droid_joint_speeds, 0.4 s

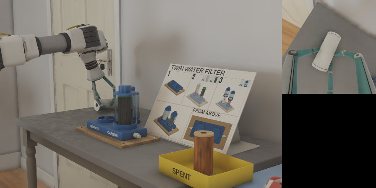R joints 104 4 -105 58 -96 71 -28, 742 84 33, 36 -3 -93, -9 -100 0, 48, tips 0 -43 199, 15 17 196, -17 17 197. Torso joints 248. Camera -491 -1642 444, 64 75 -17, 76 -65 -1

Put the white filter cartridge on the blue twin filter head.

[0.06, 0.01, 0.03, 0.01, 0.03, 0.05, -0.02, 0.81, 0.000, 0.000, 0.000, 0.015, -0.004, 0.003, -0.014, -0.004, 0.002, 0.000]
